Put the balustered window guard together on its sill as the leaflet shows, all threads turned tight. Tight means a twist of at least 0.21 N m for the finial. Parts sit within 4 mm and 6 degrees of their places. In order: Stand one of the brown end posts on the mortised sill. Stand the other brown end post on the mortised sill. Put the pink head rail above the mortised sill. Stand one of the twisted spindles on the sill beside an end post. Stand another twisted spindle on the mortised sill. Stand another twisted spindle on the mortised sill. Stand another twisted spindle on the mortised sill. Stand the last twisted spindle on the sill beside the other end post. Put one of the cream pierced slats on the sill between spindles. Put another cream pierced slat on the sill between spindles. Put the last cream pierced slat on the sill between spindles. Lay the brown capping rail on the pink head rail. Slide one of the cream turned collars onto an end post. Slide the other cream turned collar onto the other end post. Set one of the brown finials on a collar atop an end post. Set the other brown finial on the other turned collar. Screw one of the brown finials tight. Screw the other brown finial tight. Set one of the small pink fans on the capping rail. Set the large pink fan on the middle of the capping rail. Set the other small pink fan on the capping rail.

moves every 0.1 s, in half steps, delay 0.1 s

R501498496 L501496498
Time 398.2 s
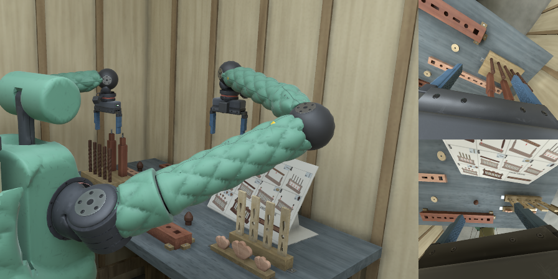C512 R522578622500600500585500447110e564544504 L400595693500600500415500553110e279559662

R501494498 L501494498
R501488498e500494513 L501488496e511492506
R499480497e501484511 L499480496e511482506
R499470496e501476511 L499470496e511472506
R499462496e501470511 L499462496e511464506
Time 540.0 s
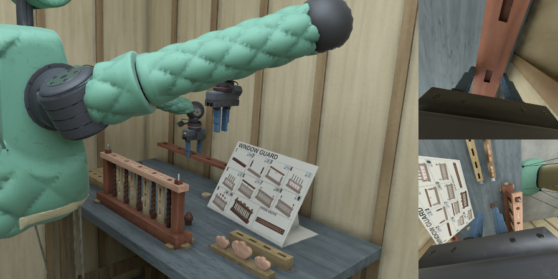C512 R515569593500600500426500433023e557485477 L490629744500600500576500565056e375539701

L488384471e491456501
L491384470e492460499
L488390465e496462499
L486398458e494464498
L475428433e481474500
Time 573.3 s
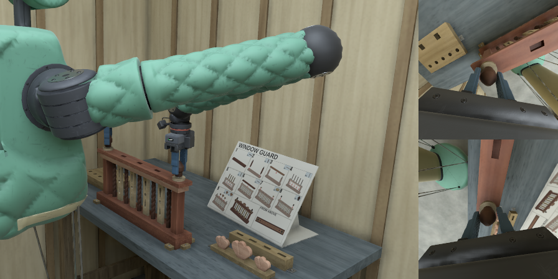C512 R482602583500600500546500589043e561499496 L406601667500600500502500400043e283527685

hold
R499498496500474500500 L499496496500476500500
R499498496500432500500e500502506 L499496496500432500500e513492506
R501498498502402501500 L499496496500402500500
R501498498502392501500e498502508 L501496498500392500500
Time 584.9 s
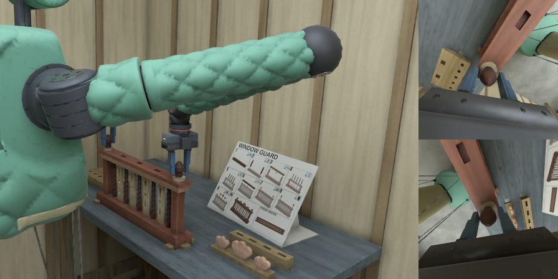C512 R482602583500600499584500555032e561499496 L407602667500600500452500412034e283528685

L499496497502500501490
L499496496502500501490
R501498498500510500500 L501498498500510500490
R499500497500524500500 L501498498500524500500e513490506
R499500497500550500500 L499498497500550500500
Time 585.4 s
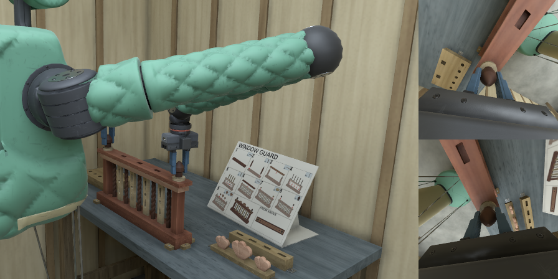C512 R482602583500600500585500553031e561500496 L406602667500600500450500414031e283528685

R499500497500580500500e500504506 L499498496500580500500
R501500498500600500500 L499498496500600500500
R499500497500606500500e501506504 L499498497500606500500
R499500496500606500500 L499498497500604500500e513494504
R499500496500608500500 L501498496500606500500
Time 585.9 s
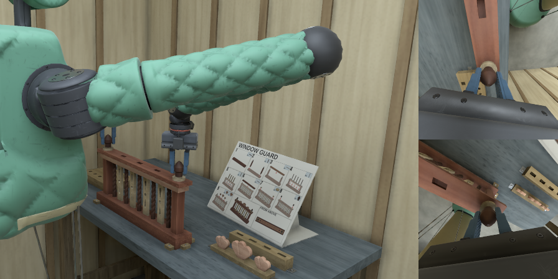C512 R482602583500600500598500481031e561500496 L406602667500600500405500470031e283528685

R501500496500608500500e501506504 L501498496500608500500
R499500497500606500500 L499498497500608500500
R499500497500606500500e499504508 L499498497500606500500
R499500497500606500500 L499498497500606500500
R499500497500606500500e500506506 L499498496500606500500e512492508
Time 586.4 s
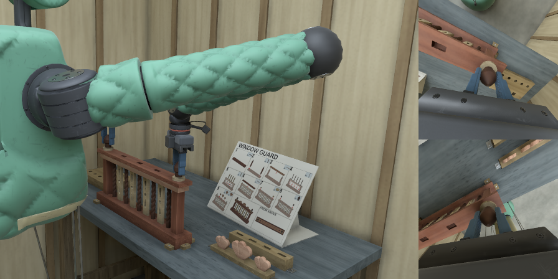C512 R482602583500600500536500407031e561500496 L406602667500600500424500565031e283528685

R499500497500608500500 L499498496500608500500
R499500497500608500500e503504503 L499498496500608500500
R499500497500608500500 L499498497499606502500
R499500497500606500500e503504503 L499498497499606502500
R499500496500606500500 L499498497500606500500
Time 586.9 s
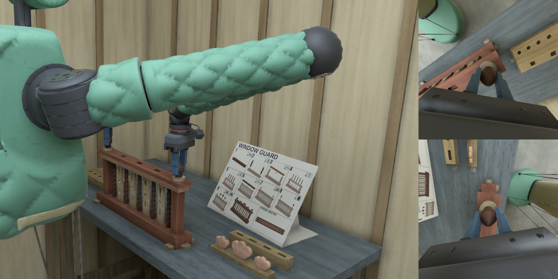C512 R482602583500600500434500425031e561500496 L407602667500600500523500597031e283527685

R499500496500608500500e501504504 L499498496500608500500
R499500497500606500500 L499498496500606500500
R499500497500608500500e500504506 L499498497500608500500e513492506
R499500497500606500500 L499498497500606500500
R499500497500606500500e503506503 L499498497500606500500
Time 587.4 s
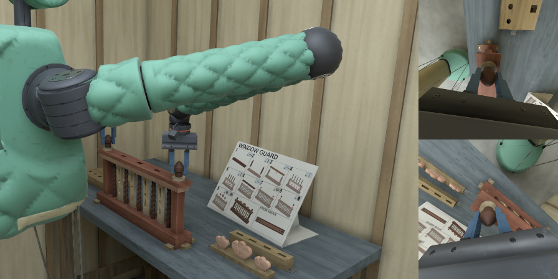C512 R482602583500600500401500516031e561500496 L406602667500600500595500533031e283527685

R501500498500606500500 L499498497500606500500
R501498498500606500500e501504504 L501498498502608501500
R499498497500608500500 L501498496502608501500
R499498497500608500500e501504504 L499498496500608500500
R499498496500608500500 L499498497500606500500e509492505
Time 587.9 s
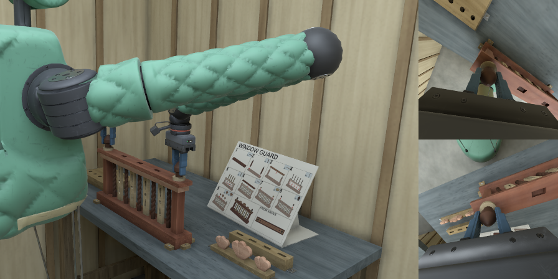C512 R482602583500600499451501587031e561501496 L407602667500600500584500446031e283527685

R499498497500606500500 L499498497500606500500
R499498497500606500500e501506503 L499496497500606500500
R499498497500582500500 L499496496502584501500
R499498497500540500500 L499496496502540501500
L501496498500510500500
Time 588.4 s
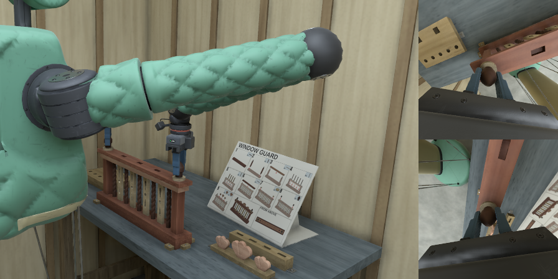C512 R482602583500600499541500591031e561501496 L406602667501600500506500400031e283528685

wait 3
R499498496
hold
R499500496
hold
hold
R499500496500500500512 L499496497502500501512
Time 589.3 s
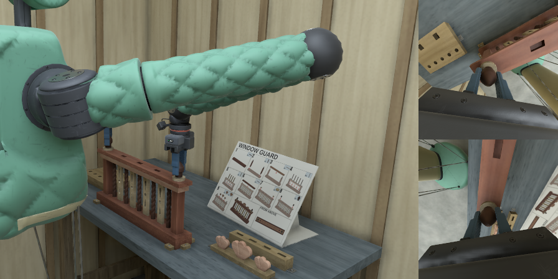C512 R482602583500600500545500589031e561501496 L407602667500600500502500400031e283527685

hold
hold
L499496497500500500500
R499496497500476500500 L499498496500476500500e511490506
R499496497500432500500e500502506 L499498496500432500500
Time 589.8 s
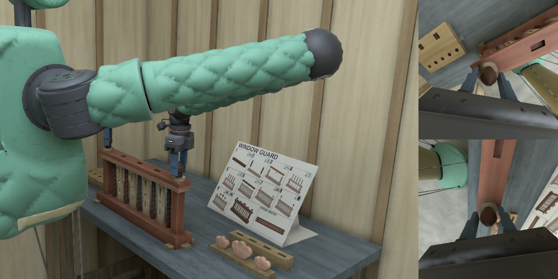C512 R482603582500600500543500590043e561501496 L406602667500600500505500400043e283527685

R501498498500402500500e503502503 L501496496500402500500
R501498496502394501500e499500504 L501496498500392500500
R499498496500390500500 L501496498502390501500
R499498496500390500500e500504506 L499496496502390501500
R501498498500390500500 L499498496500390500500
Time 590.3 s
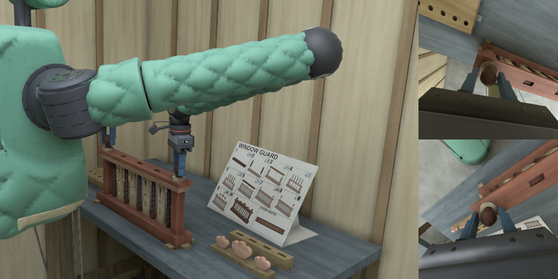C512 R482602582500600500454501589043e561500496 L406602667500600500583500444043e283527685

R501498498500392500500e501504504 L499498497500392500500
R499498497499392502500e500502506 L501496498500390500500
R499498497499390502500 L501496498500390500500
R499498496502390501500e498502506 L499496496500390500500
R499498496502392501500 L499498496500392500500
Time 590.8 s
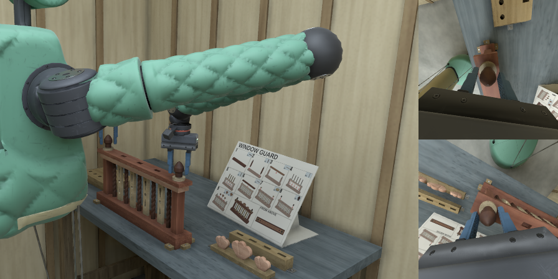C512 R482603583500600499400500506043e561500496 L406602667500600500591500542043e283527685

R499496497500392500500e501502504 L499496497502392501500e510494507
R501498498500392500500 L499496497502392501500
R501498496500392500500e501502504 L501496496500392500500
R499498496500392500500 L501498496500392500500
R499498497500392500500e499502508 L499498497500392500500
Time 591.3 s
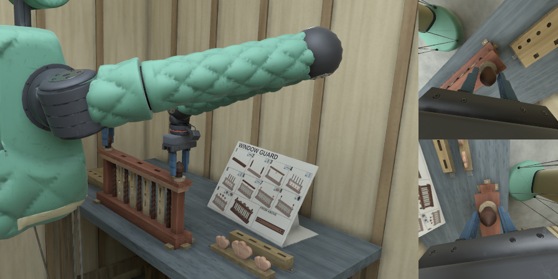C512 R482602582500600500443500418043e561500496 L407602667500600500511500599043e283527685

R499498497499392502500 L499498497500390500500
R499496497499392502500e501502503 L499496497501392498500e508496507
R501498496502390501500 L499496496500390500500
R501498496502388501500e498500506 L499496496500390500500
R499498496500392500500 L501498496500392500500
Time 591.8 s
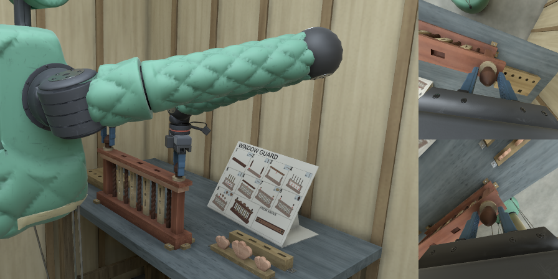C512 R482602582500600500540500408043e561500496 L406602667500600500421500561043e283527685

R499498497500390500500e499502508 L501496498500390500500
R499498497500392500500 L499498497500390500500
R501498498500390500500e500502506 L499496497500390500500e510496503
R501498496500390500500 L499496496502390501500
R499498496500390500500e500502506 L501496496502390501500
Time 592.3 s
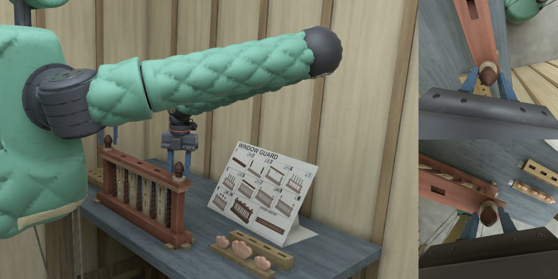C512 R482602583500600500599500488043e561500496 L406602667500600500407500463043e283528685

R499498496500392500500 L499498496501392498500
R499498497500416500500e500502506 L499496497501416498500
R499498497500460500500 L499496497500460500500
R501496498500490500500
L501498498500500500500
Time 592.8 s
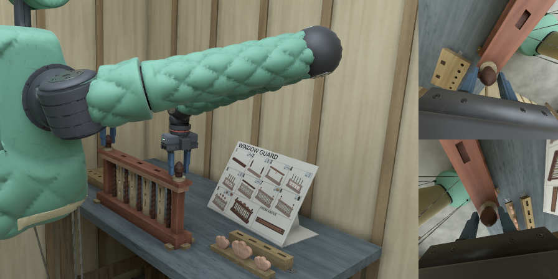C512 R482602582500600499584500554043e561500496 L406602667500600500452500412043e283528685

R499498496500502500460 L501498496500500500460
R499498496500502500460 L499496496500500500460
R499498497500500500460 L499496497502500501460
R499498497502500501460 L499496497502500501465
R499498497502500501490
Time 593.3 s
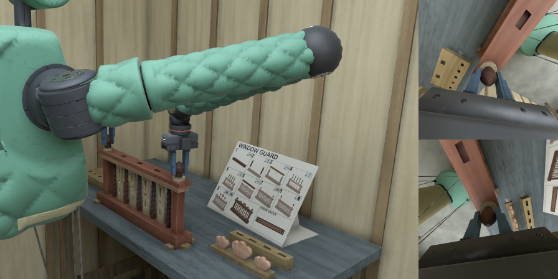C512 R482602583500600499584500554031e561500496 L406602667500600500452500412031e283528685

R499498497500500500490
R499498497500508500490 L501498498500508500500
R499500497500524500500 L501498498500524500500e513492506
R501500496500550500500 L499498496501552498500
R501500496500580500500e501504504 L499498496501582498500
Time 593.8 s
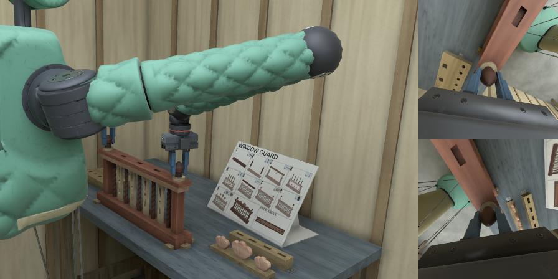C512 R482602583500600500590500543031e561500496 L406602667500600500441500419031e283528686

R499500497500600500500 L501498498500598500500
R499500497500606500500e499502508 L501498498500604500500
R499500497500606500500 L499498496500606500500
R499500496500608500500e501506504 L499498496500608500500
R499500496500606500500 L499498497500606500500e507494504
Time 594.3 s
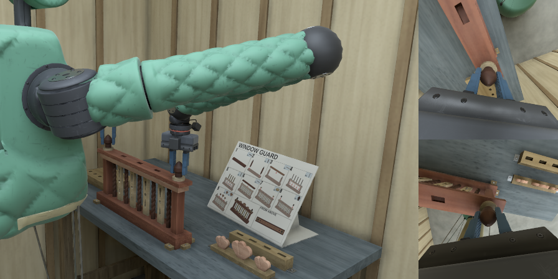C512 R482602583500600500588500453031e561500496 L406602667500600500400500499031e283528685

R499500496500608500500 L499498497500608500500
R499500497498606499500e501506509 L499498496500606500500
R501500498498606499500 L499498496500606500500
R499500496500606500500e500504506 L499498497500606500500
R499500496500608500500 L499498497499608502500
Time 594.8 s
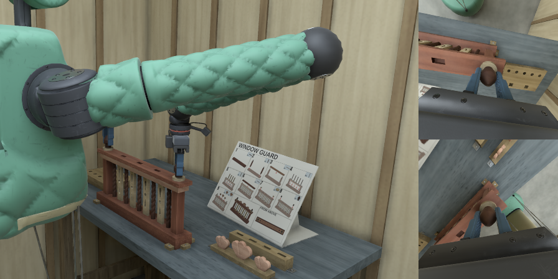C512 R482602583500600500507500400031e561500496 L406602667501600500446500584031e283528685

R499500496498606499500e503504505 L499498496499606502500e512492508
R499500496497606501500 L499498496500606500500
R499500496499606502500e498504508 L499498497500606500500
R499500497500608500500 L499498497500608500500
R499500497497606501500e503506505 L499498497500606500500
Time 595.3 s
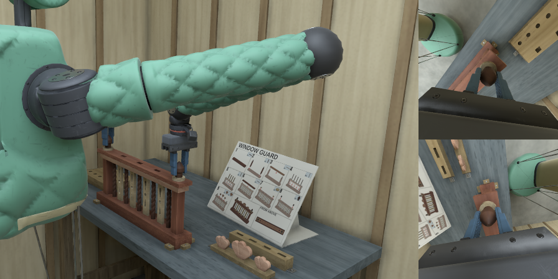C512 R482603583500600500414501449031e561500496 L406602667501600500551500586031e283528685

R499498497499606502500 L499498496500606500500
R499498496500608500500e501506504 L501498496499608502500e515490507
R499498496500604500500 L499498496499604502500
R499498497499606502500e500506506 L499498497500606500500
R499498497500606500500 L499498497500606500500
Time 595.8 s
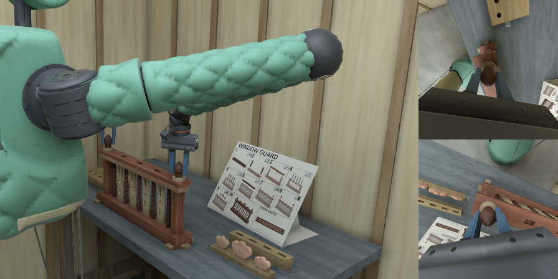C512 R482603583500600500406500535031e561501496 L407602667501600500599499514031e283527685

R499498497500606500500e500506506 L499498497502606501500
R499498497500606500500 L499498497502606501500
R499498497500606500500e501504504 L499498497502606501500e515492507
R499498497500608500500 L499498497502608501500
R499498497500608500500e501504504 L501496498502608501500
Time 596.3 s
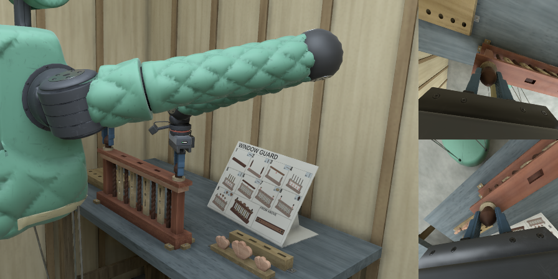C512 R482603583500600500480500598031e561501496 L406602667501600500565500424031e283527685

R499498497500606500500 L501496498501606503500
R499498497500582500500e500504506 L499496497502582501500
R499498496500542500500 L499496497502542501500
hold
hold
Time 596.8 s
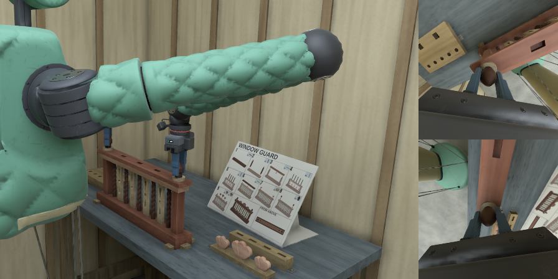C512 R482603583500600500546500589031e561501496 L406602667500600500502500400031e283527685

hold
R499498497500500500512 L501496498500500500512
hold
hold
hold
hold
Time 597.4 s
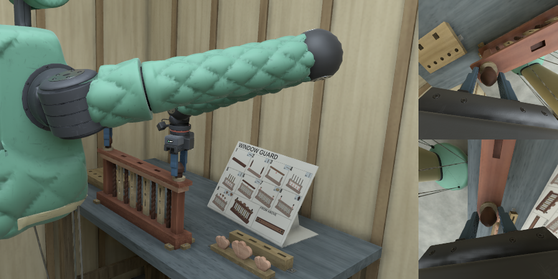C512 R482603583500600500546500589043e561501496 L406602667500600500502500400043e283527685

L499498496
R501498496500474500500 L499498496502474501500
R501498496500430500500e501504504 L499496497502430501500
R499498497500400500500 L499496497500402500500
R499498497500392500500e500502506 L499498496500394500500e509496505
R499498497500392500500 L499498496500392500500
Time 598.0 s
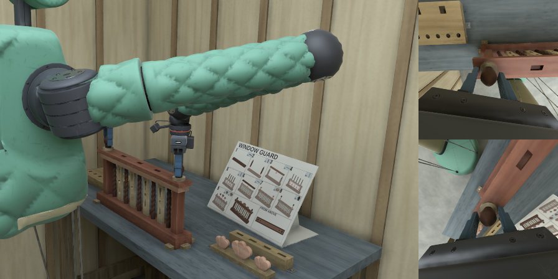C512 R482603583500600499493501600043e561502496 L406602667500600500554500416043e283527685

R499496497502390501500e499500504 L501496498500390500500
R499498496501390503500 L499496497500390500500
R501498496500388500500e501502504 L499498496500390500500e511494506
R501498496500388500500 L499498496500388500500
R499498497500390500500e499500508 L501496498502390501500
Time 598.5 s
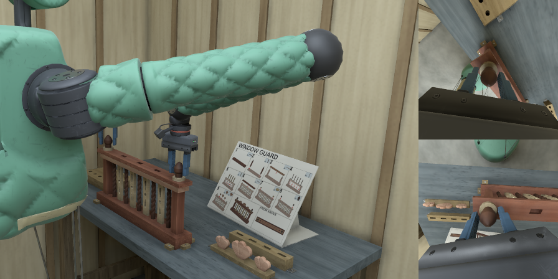C512 R482603583500600500410500544043e561501496 L406602667500600500600500503043e283527685

R499498497500388500500 L501498498502390501500
R501496498500390500500e500500506 L499496496500392500500
R501498496500392500500 L499496496500392500500
R499498496502390501500e499502504 L499496497500390500500
R499500496501390503500 L499498497500390500500e507494504
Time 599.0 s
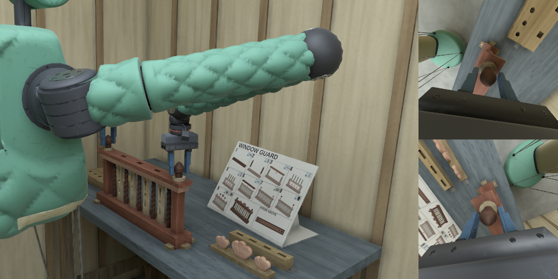C512 R482603582500600500423500436043e561501496 L406602667500600500539500592043e283528685

R499498497499390502500 L499498496500390500500
R499498497500388500500e499502508 L501496496500390500500
R501498498500388500500 L501496498500390500500
R501496498500392500500e500500506 L499496497500392500500
R499498496500388500500 L499498496500390500500
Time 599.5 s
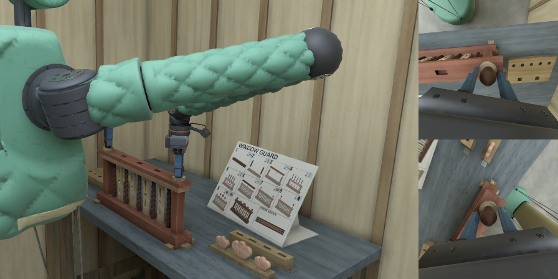C512 R482603583500600500506500400043e561500496 L406602667500600500449500586043e283527685

R499498496500390500500e500502506 L501496496502390501500
R499498496500390500500 L499498497500388500500
R501498498500414500500e500502506 L499496497500414500500e506494506
R499498497500460500500 L499496497500460500500
hold
